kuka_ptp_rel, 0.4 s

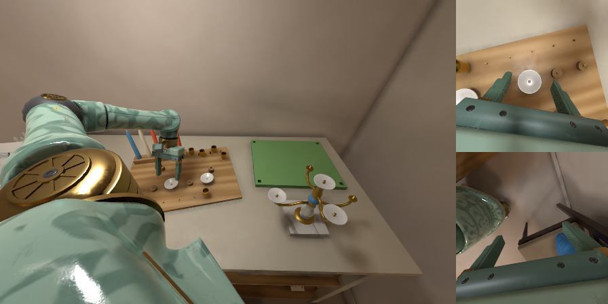R joints -2 8 25 113 139 138 72, 304 -399 772, 0 0 -100, 58 -82 0, 110. L joints 98 99 -119 94 132 -103 58, 215 553 889, -35 -24 -91, -55 83 0, 74. Torso joints 345. Base. Head 50 41. Camera 117 65 1389, 48 58 -66, 77 -64 0

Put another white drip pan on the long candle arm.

L: PTP_REL {A1 -0.56, A2 -0.94, A3 -1.29, A4 -1.20, A5 -0.43, A6 2.33, A7 -1.85}
